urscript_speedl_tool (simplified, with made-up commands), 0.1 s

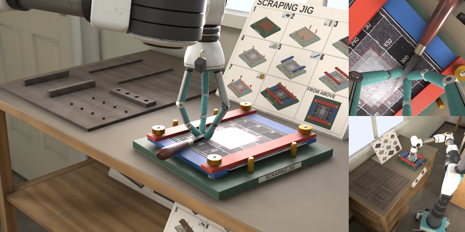R 58 459 1093, -2 100 -3, -78 0 62, 5, tips 0 -14 199, 2 4 199, -7 4 198. Base. Camera 508, 0 36 93, 100 0 0

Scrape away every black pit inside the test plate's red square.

speedl(in_tool([0.041, -0.279, 0.003, -0.02, 0.01, 2.14]), a=5)
rq_move(255)
set_thumb([0.000, 0.000, 0.000])
set_index([0.000, 0.000, 0.000])
set_middle([0.000, 0.000, 0.000])
set_base([0.000, 0.000, 0.00])
